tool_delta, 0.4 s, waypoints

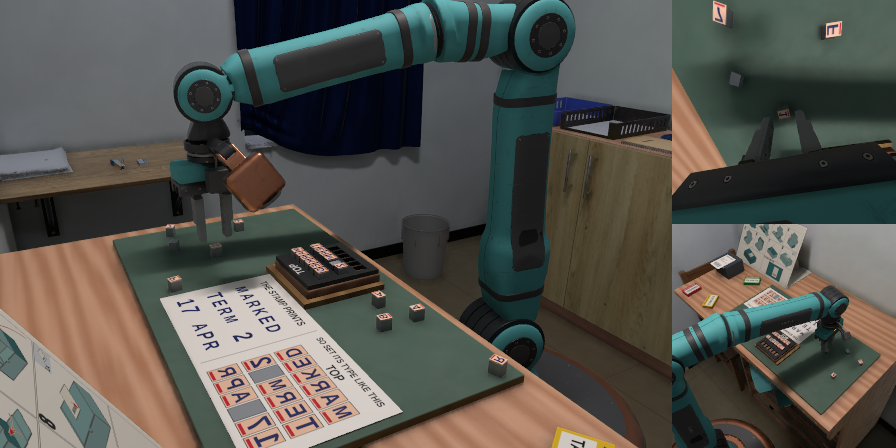R -200 348 873, 0 100 0, 85 0 52, 31. Camera 404, 0 36 93, 100 0 0

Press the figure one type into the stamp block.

R501500519
